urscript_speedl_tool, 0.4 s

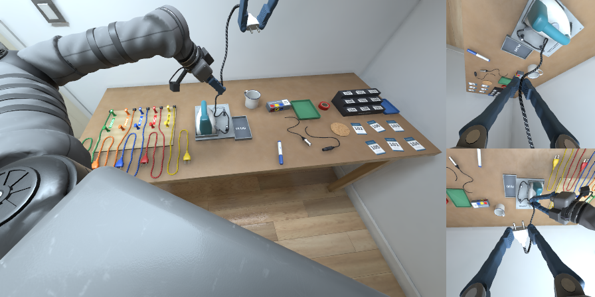R 72 126 460, -14 89 43, -95 0 -31, 33. L -12 335 497, 46 81 36, -48 -11 87, 5. Camera 1415, 0 83 56, 100 0 0

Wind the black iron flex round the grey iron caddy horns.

speedl(in_tool([0.148, -0.094, 0.135, 0.00, 0.00, 0.00]), a=5) # right
rq_move(255) # right
speedl(in_tool([0.111, -0.181, 0.061, 0.24, 0.40, 0.65]), a=5) # left
rq_move(254) # left
